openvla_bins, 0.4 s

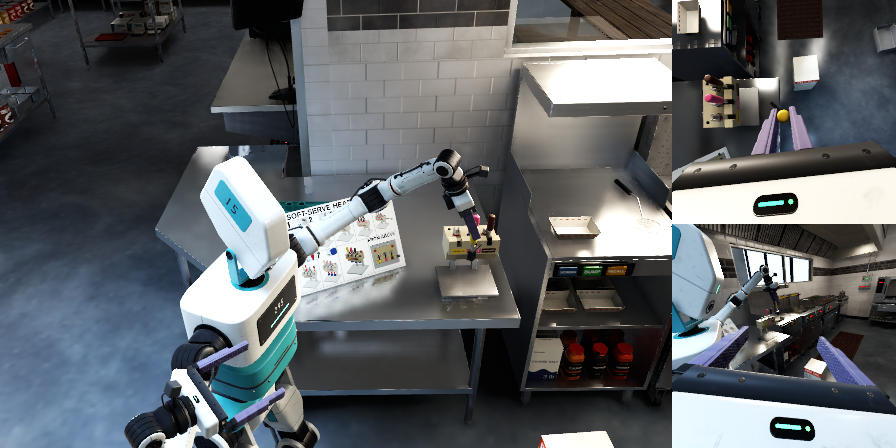R -161 311 1248, 77 -33 55, 62 60 -51, 128. L 406 25 1721, 41 73 55, 10 56 -82, 20. Base. Camera 1397, -4 -83 -56

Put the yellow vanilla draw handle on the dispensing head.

128 128 128 128 128 128 255 103 100 178 126 80 95 1 128 128 128
